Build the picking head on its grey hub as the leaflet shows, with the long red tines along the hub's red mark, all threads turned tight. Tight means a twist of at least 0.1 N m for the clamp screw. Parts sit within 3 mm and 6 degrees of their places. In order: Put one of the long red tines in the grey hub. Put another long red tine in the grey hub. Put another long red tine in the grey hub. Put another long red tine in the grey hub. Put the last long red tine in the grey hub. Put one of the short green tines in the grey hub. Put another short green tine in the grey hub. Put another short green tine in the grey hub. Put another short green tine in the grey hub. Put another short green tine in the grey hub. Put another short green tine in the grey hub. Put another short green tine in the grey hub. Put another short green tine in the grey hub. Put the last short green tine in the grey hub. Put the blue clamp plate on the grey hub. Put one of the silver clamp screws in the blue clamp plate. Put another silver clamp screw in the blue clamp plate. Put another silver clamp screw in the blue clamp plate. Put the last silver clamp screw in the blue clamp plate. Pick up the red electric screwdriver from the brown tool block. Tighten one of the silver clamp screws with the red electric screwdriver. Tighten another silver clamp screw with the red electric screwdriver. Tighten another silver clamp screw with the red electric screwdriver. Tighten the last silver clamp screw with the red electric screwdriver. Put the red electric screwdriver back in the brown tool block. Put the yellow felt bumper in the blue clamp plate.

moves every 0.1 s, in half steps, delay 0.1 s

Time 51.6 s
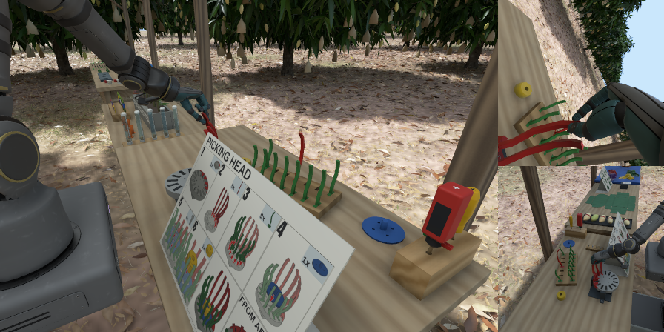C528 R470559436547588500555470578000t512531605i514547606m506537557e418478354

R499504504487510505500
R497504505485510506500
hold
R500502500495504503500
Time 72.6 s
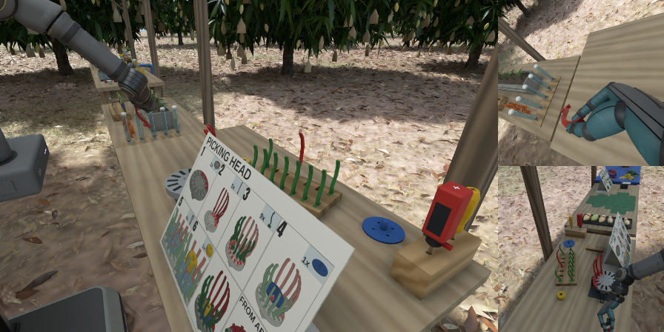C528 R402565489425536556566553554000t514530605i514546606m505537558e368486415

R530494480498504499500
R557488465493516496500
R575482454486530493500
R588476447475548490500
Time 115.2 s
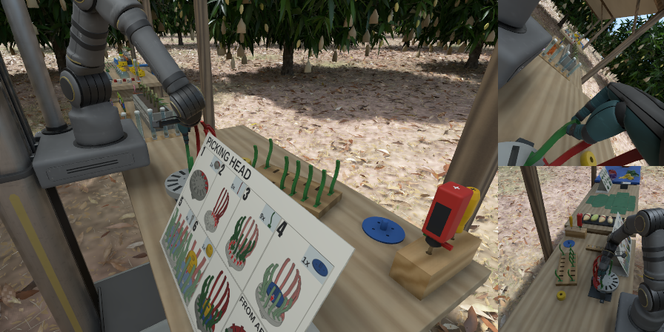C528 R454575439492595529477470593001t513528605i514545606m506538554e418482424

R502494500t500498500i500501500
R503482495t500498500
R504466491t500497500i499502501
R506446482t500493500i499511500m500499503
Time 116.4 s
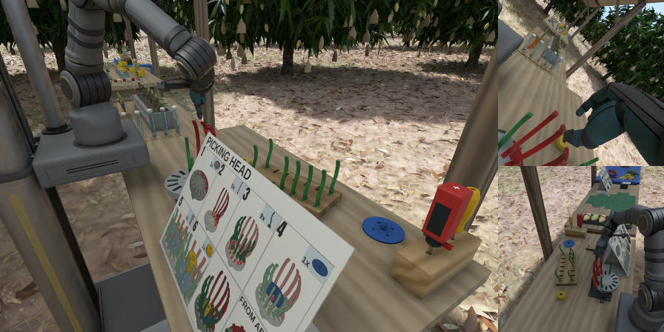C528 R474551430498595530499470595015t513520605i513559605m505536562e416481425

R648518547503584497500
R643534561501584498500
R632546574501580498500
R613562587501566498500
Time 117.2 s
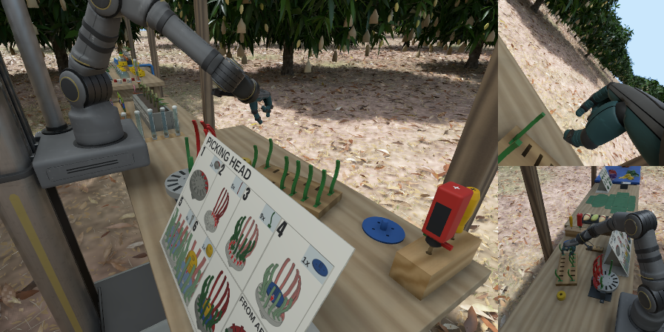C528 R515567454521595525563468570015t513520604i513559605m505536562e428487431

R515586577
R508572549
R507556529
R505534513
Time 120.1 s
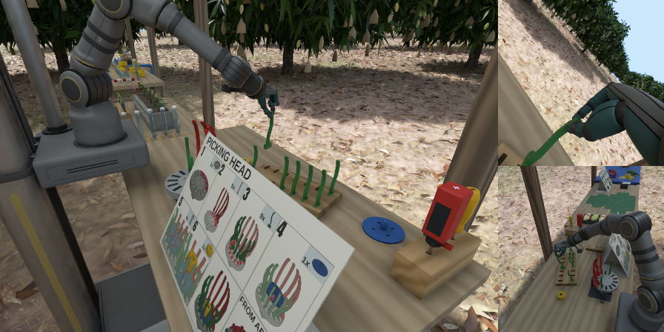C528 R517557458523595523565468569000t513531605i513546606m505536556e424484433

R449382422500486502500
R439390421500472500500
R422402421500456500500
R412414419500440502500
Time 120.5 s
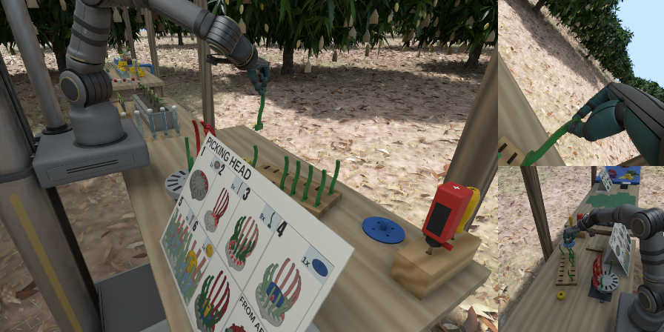C528 R507537444519595526555468577000t513531605i513546606m505537554e415479432

R398428421500430502500
R386444424500426502500
R376464432500424502500
R368488444500424502500
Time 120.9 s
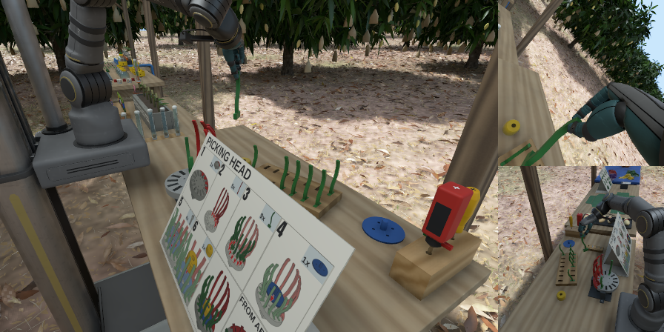C528 R488526431507595531520468593000t513531605i513546606m505537554e414479428

R368522461500424502500
R373552478500426502500
R386582500500424502500
R401602517500424502500
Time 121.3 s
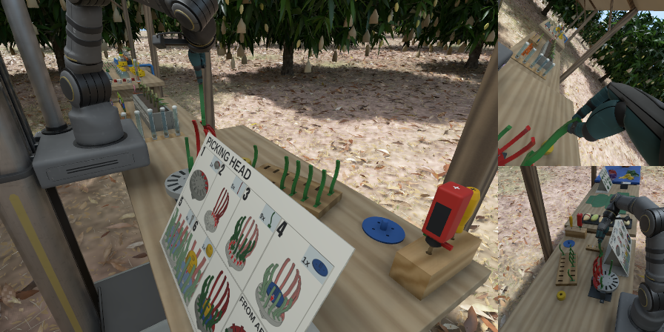C528 R465533426493595530480469593000t513531605i513546606m505537554e412479427

R417618529500426502500
R430622534500434500500
R443616535500448500500
R456602532500464500500
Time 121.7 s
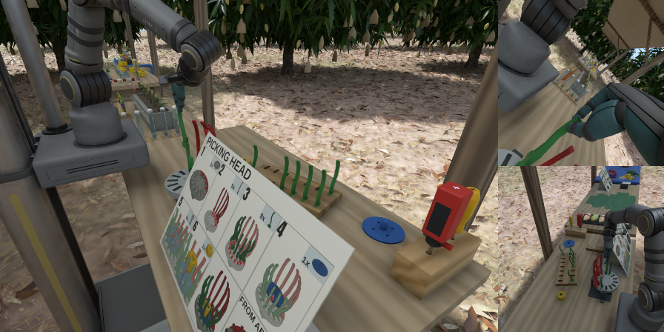C528 R452553431481595525445469578000t513531605i513546606m505537554e415480428

R469586524500480500500
R480568519
R488552511
R496538507
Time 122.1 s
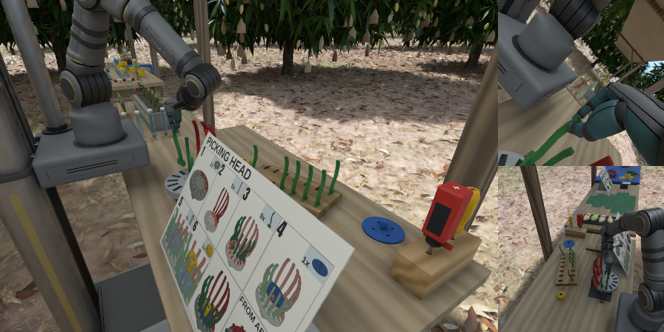C528 R447566434479595524439468573000t513531605i513546606m505537554e418482427

R500524502
hold
hold
hold
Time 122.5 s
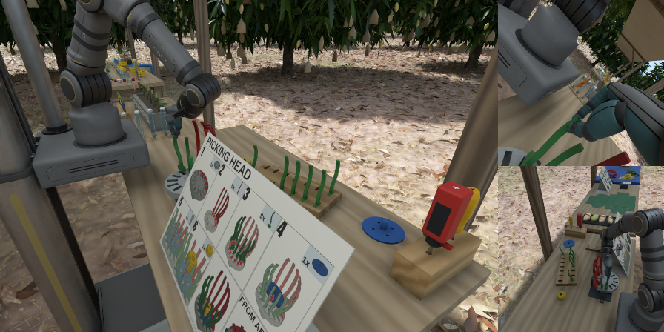C528 R447569434479595523439469573000t513531605i513546606m505537554e419483426

R500504500500502500500
R502508501
R502510501500504500500
R502510501
R500510500
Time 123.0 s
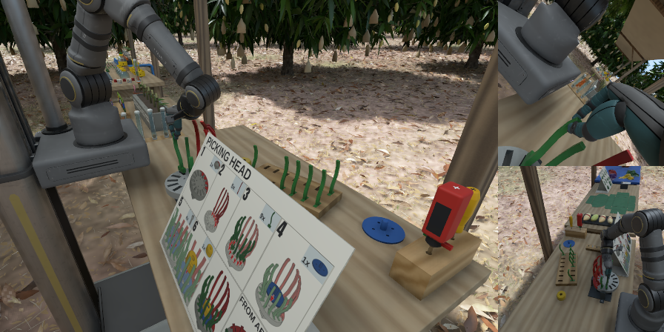C528 R447571434479595524440469573000t513531605i513546606m505537554e420483426

R500510500
R500512500t502508497m500500499
R500516500
R500518500
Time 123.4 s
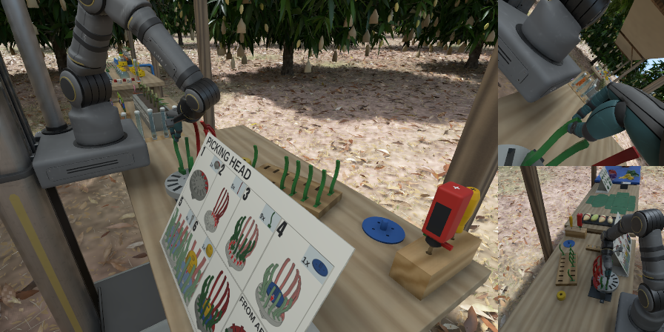C528 R447573434480595524440469574000t513531605i513546606m505537554e421484425

R500518500502500500500
hold
R502506500
hold
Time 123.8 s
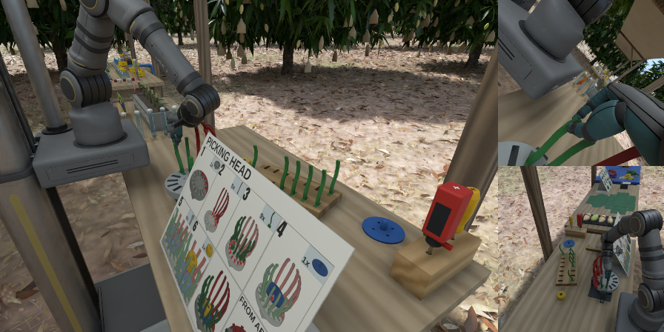C528 R447576434480595525440468573000t513530604i514546606m505537553e422485424

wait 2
R500498500t501504499i501496499
Rt500499500i500499500
R500496500i500501500
R502494500t500499500i500502500
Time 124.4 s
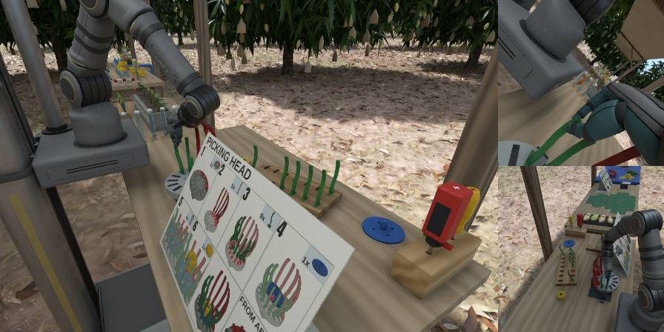C528 R447575434480595525440468573001t513529605i513547606m505537553e422485424

R503484497t500498500
R507472494t500497500i499503500
R515454492t500492500i499509500m500500502
R523438492t500492500i499510499m500498504
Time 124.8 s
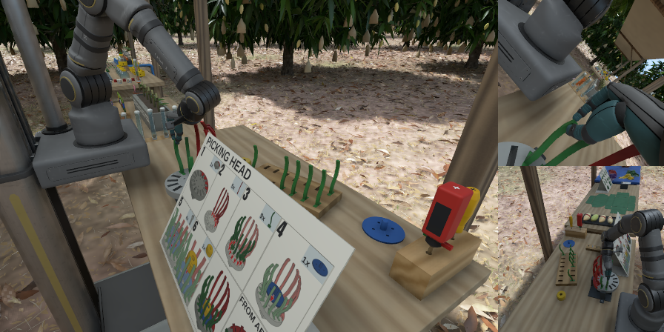C528 R448571433480595525440468574006t513525605i513551606m505537554e421484425

R545420497t500495500m500499506
R565408502500502500500m500500504
R586416515500514500500m500500502
R598434527500528502500m500500502
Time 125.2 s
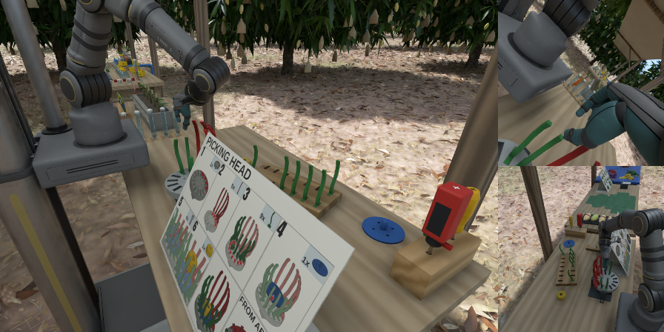C528 R457557433481595525441469575015t513520605i512559605m505536559e420483426

R606470544500544502500
R611500555502558500500m500500502
R612530567502568500500m500500502
R611550571502574500500
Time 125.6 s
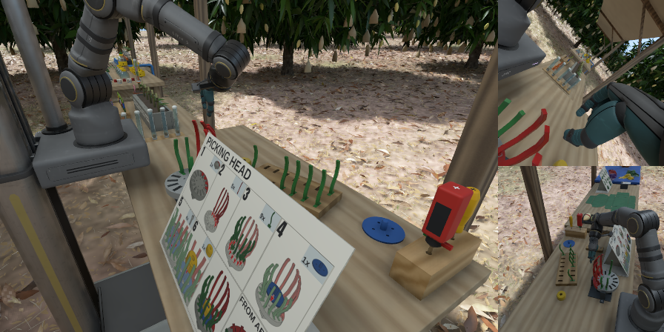C528 R476555442488595530466468589015t513520605i512559605m506536561e425486426

R606564576500576500500m500501501
R602574577500578500500
R598578578500578498500
R593576576500574498500
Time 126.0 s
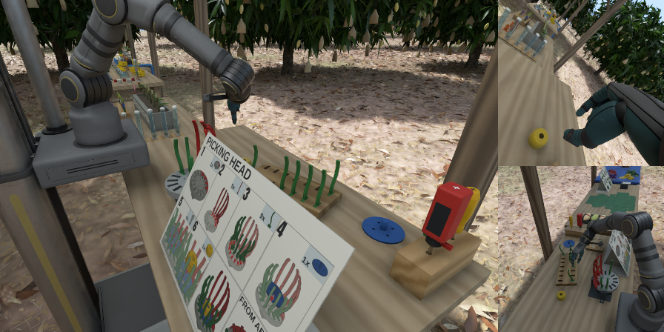C528 R494566455502595532508468594015t513520605i512559605m506537562e429489428

R588570573500558498500
R580560564500542498500
R567544551500524498500
R550528537
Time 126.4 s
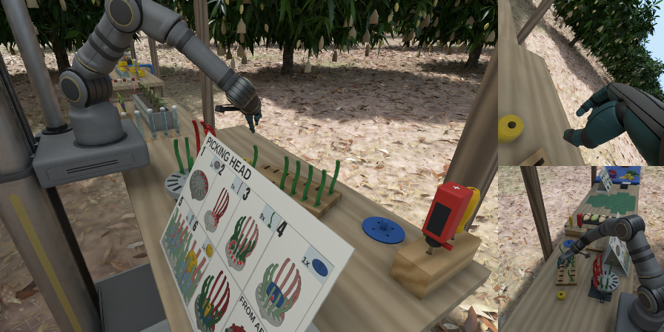C528 R509576467511595530533468589015t513520605i512559605m506537562e435494430

R528514520500506500500
hold
R502502501
hold
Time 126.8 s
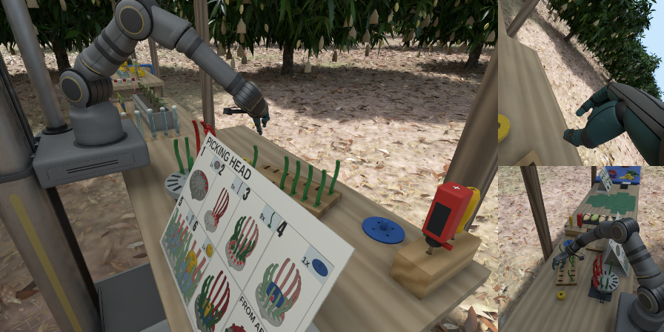C528 R512578469512595530536468588015t513520605i512559605m506537562e437496431

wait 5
R498500500
hold
hold
hold
B500499500
B499493500
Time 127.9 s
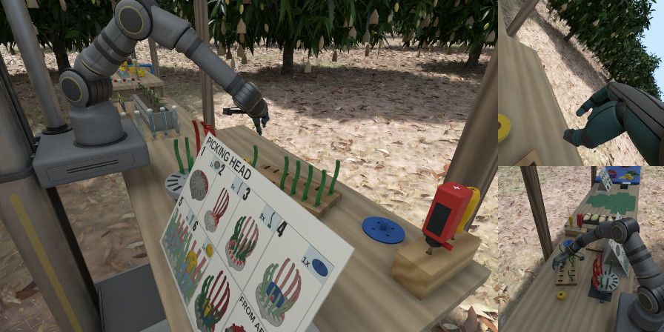C528 R512578469512595530536468588015t513520605i512559605m506537562e437496431

B496481500
B493467500
B491454500
R502500493 B489444500
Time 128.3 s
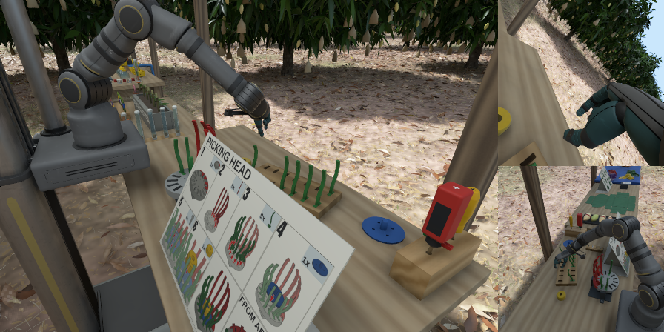C528 R515578461512595530536468588015t513520605i512559605m506537562e441496420

B487437500
B487434499
B487435499
B488440500
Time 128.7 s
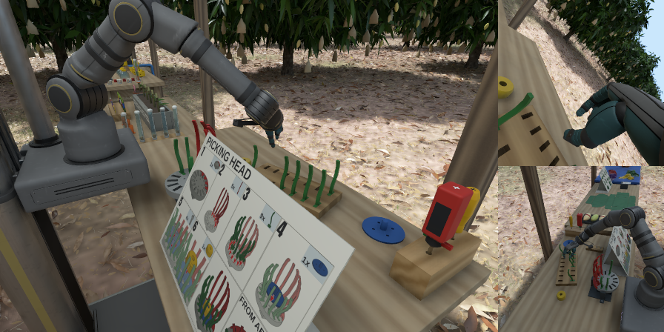C528 R523578436512595530536468588015t513520605i512559605m506537562e449496395

B489447500
B491457500
B494470500
B497485500
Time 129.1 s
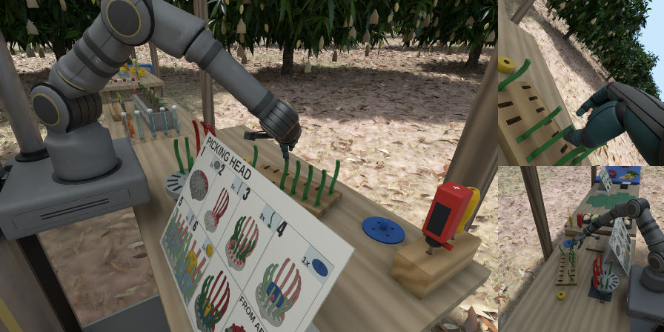C528 R530578416512595530536468588015t513520605i512559605m506537562e455496378

hold
hold
hold
hold
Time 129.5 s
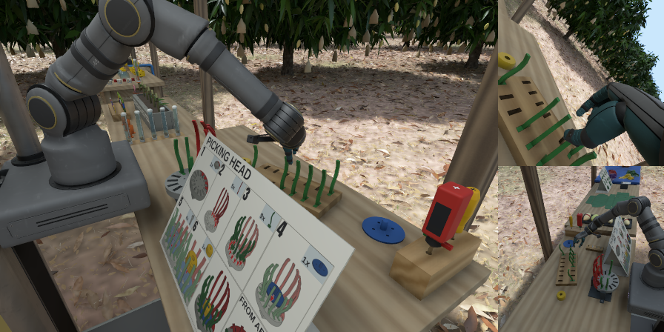C528 R530578415512595530536468588015t513520605i512559605m506537562e455496377

hold
hold
R505500511500504500500
R512502522500510500500
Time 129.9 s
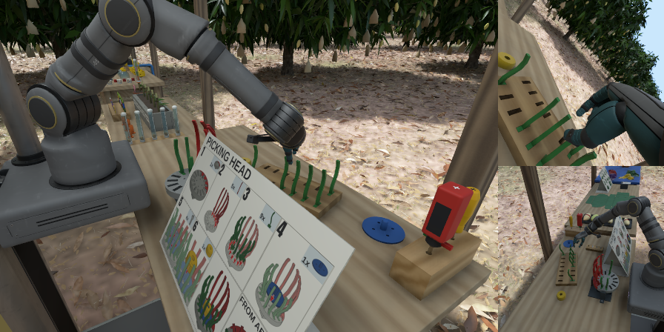C528 R530578415512595530536468587015t513520605i512559605m506537562e455496377

R518500537500526500500
R519496543500542500500
R517500543500552498500
R515512535500550498500
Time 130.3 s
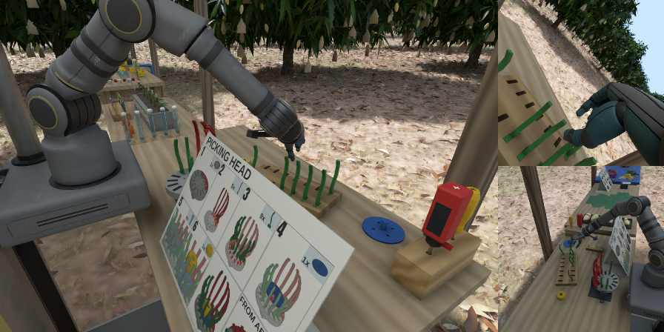C528 R534578421518595527553467578015t513520605i512559605m506537562e454493379

R510526524500534500500
R510534514
R506526507
hold
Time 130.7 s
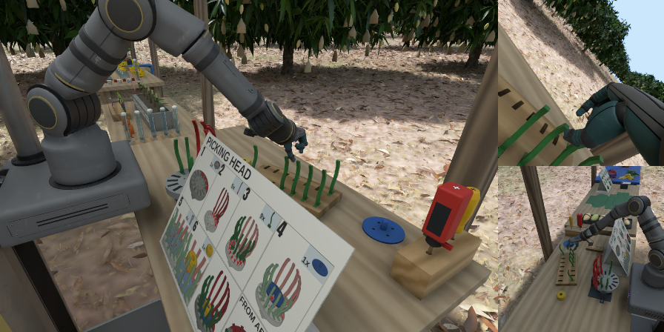C528 R535583425522595524564468569015t513520605i512559605m506537562e455495379

hold
hold
R502508501t500504500i500498500
R505516505500502500500t500506500i500496500
R506524507i500496500
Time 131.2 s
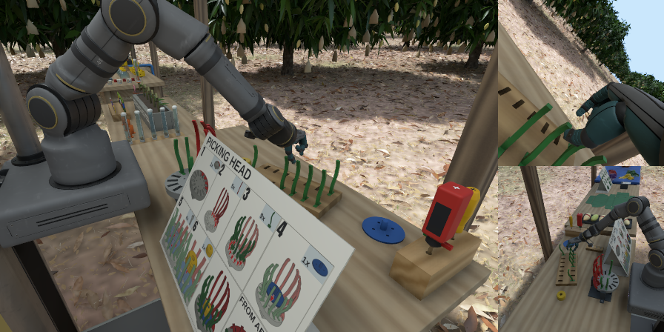C528 R536584425522595524564467570013t513522605i513558605m506537562e456496379

R506526507t500505500i500496500
R505522505t500505500i501496500
R505516503t500505500i501495500
Rt500505500
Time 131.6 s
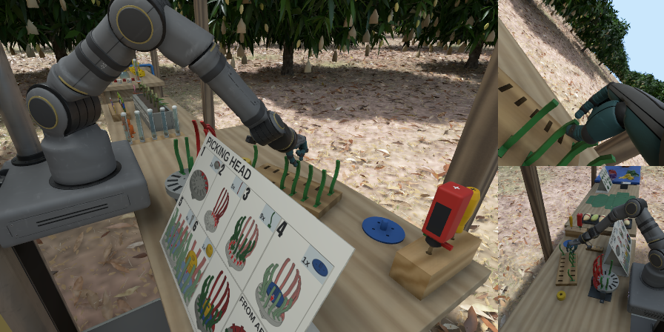C528 R537588426522595524565467569004t513528605i513553605m506537562e458498379

Rt500505500i500496500
Rt500505500i500496500
R500498500t500503500i500498500
R500486500t500505498i500496498
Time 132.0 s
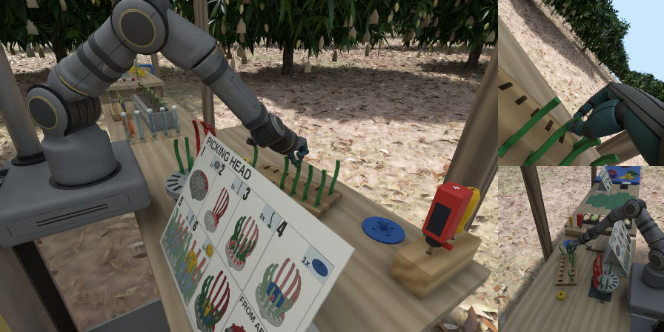C528 R537589426522595524565467569000t513532605i513550606m506537562e458499379

R500470498t500508497i501492497m500500497
R497450497
R494436491500496500500t500508497i501492498
R482420476500488500500t501508497m500500497
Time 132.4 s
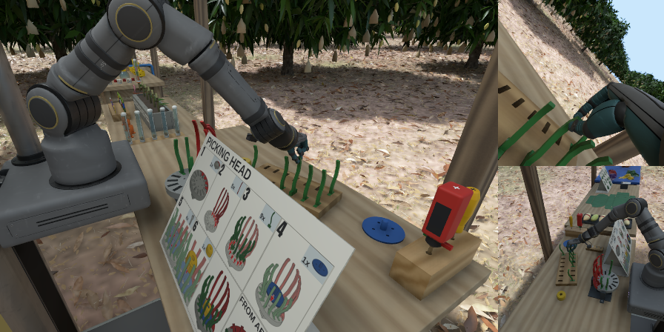C528 R537584426522595524565467569000t513533605i513549605m506537560e455494380

R466410461500476500500
R447406445500456500500m500500497
R433410438500438500500
R418422436500424502500m500500498
